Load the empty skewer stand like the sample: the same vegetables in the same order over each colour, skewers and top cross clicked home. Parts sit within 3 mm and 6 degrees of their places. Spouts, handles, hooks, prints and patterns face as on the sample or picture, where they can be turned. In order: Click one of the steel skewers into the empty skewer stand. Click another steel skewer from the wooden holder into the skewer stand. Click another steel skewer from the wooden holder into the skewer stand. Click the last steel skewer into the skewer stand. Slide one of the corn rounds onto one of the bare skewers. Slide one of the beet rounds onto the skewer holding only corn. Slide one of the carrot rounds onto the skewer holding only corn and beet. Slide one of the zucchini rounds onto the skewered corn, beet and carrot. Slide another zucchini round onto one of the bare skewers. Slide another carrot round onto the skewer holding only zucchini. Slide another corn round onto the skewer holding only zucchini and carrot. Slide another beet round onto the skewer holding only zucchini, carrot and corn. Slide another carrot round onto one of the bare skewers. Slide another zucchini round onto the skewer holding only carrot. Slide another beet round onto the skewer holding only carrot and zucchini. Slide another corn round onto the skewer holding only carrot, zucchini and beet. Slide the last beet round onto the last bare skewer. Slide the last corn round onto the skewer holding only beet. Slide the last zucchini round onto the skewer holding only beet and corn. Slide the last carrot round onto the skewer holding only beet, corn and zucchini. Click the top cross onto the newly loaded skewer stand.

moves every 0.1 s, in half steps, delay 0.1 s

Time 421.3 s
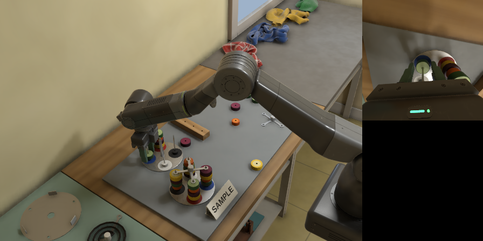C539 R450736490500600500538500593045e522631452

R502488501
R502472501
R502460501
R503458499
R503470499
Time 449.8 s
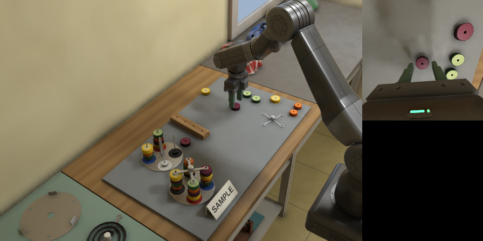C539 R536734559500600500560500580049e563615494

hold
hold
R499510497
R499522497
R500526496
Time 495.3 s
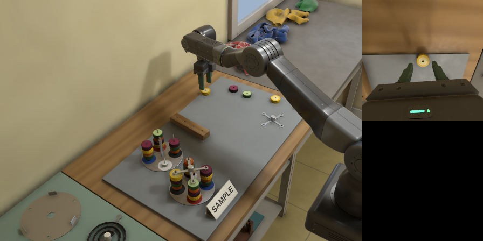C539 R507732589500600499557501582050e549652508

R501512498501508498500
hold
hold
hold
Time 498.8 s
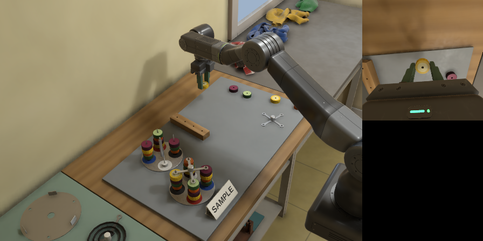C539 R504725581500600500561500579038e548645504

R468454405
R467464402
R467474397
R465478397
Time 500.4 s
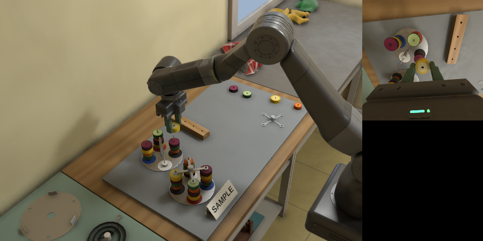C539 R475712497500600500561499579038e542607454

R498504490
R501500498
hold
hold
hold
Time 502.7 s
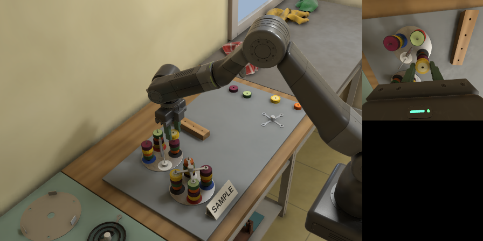C539 R474718496500600500561500579038e540609454

hold
R502498501
R502494501
R502488501
R500482500
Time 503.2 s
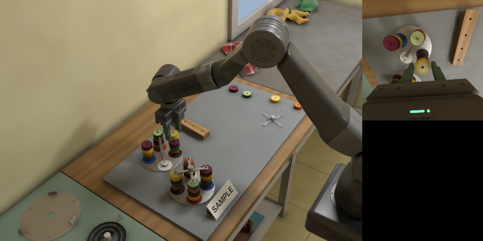C539 R474718496500600500561500579045e540609454

R500478500
R502482501
R502490501
hold
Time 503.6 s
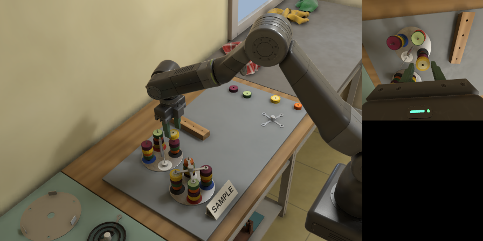C539 R474714496500600500561500579045e541607453

hold
hold
R503498499500500500473
hold
hold
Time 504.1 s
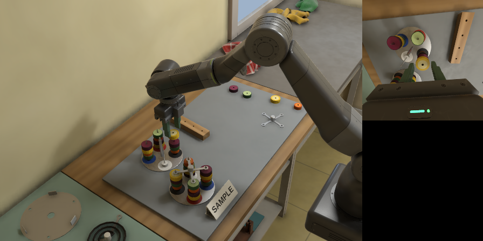C539 R474714496500600500561500579045e541607453

hold
hold
hold
R503508499
R503524499
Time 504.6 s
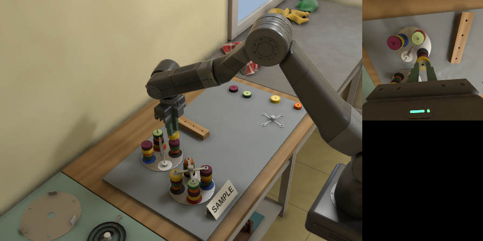C539 R474713496500600500561500579018e541607453

R502534501
R502536501
R503528499
hold
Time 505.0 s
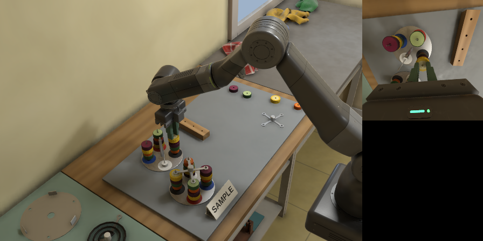C539 R474720496500600500561500579018e539610454

hold
R502484501
R504462502
R509432510
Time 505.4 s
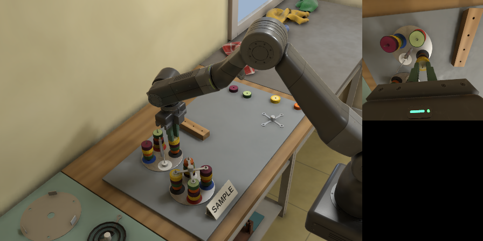C539 R474720496501600500561500579018e539610454

R518416520499500502531
R533428546
R549456570500500500500
R557480587
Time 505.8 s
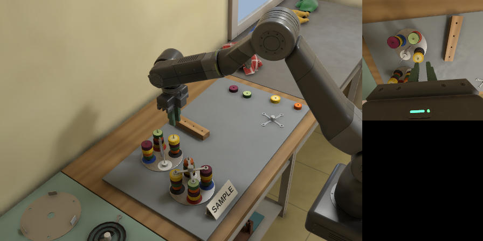C539 R478705501499600500561500579026e546604455

R561492588
R561498588
R561498588
R559500587
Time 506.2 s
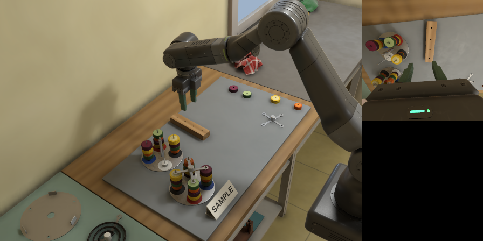C539 R490702520500600500561501579049e552603464

R560502585
R562504586
R561506588
R559510587
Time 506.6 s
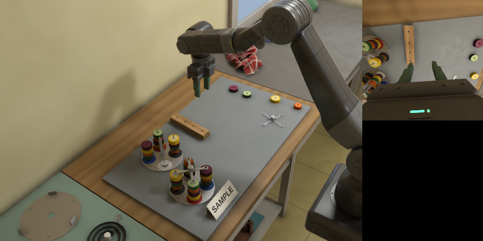C539 R503703540500600500561501580049e556605474

R557510587
R560514585
R560518585
R558524585
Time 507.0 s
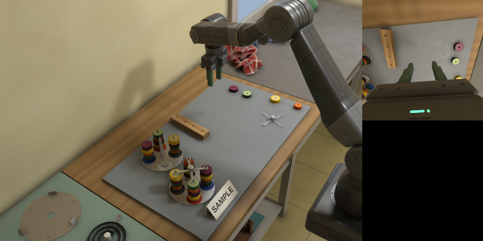C539 R516706559500600499561501580049e560611486

R555528581
R554536579
R551546575
R547560565
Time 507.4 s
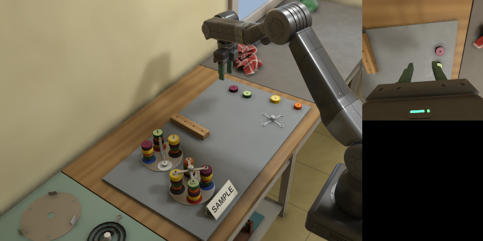C539 R529712578500600499561501580049e563620499

R539568553
R525568534
R514560519
R506542507
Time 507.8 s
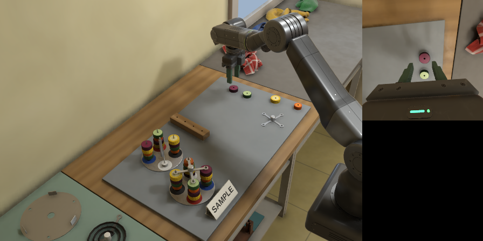C539 R537727590500600499561501579049e565633509

R502526501
hold
hold
hold
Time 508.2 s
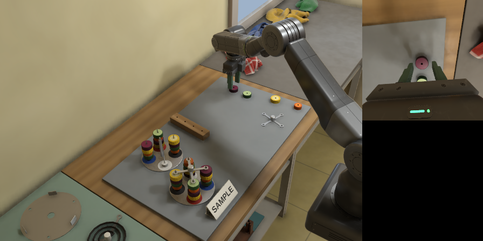C539 R538734591500600500561500579049e565637511

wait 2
R498498495
hold
R500498496
hold
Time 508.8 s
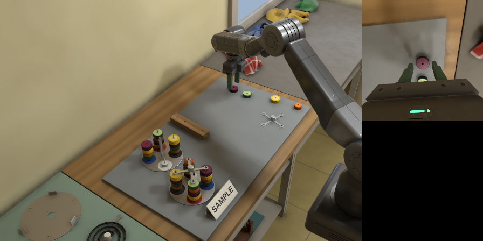C539 R537734591500600500561500579049e564637511

hold
R501510498
R502522496
R502524496
R499518497
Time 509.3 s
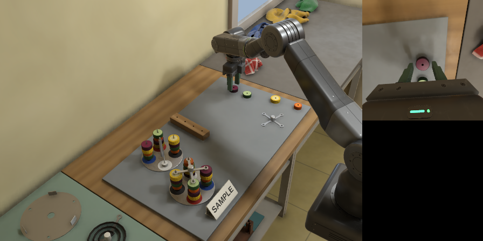C539 R537737591500600500561500579049e564638511

R499510497
hold
hold
R501498498500500500481
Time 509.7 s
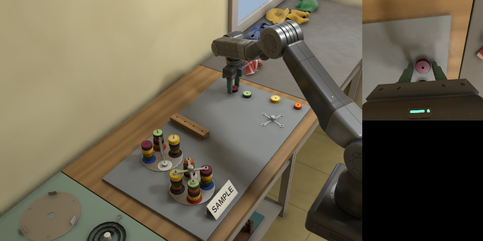C539 R537739591500600500561500579049e564639512

hold
hold
hold
hold
hold
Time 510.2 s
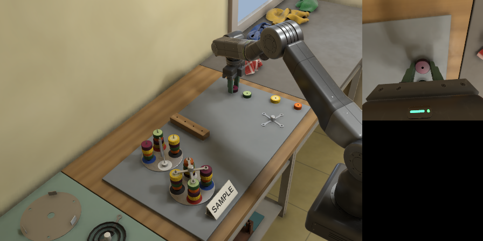C539 R537740591500600500561500579038e564640512

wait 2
R500478496
R498458490
R487434475
R473422456
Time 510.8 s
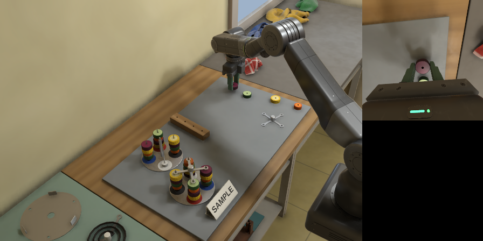C539 R537734590500600500561500579038e564637511

R459424437
R452440424
R448454416
R445462412
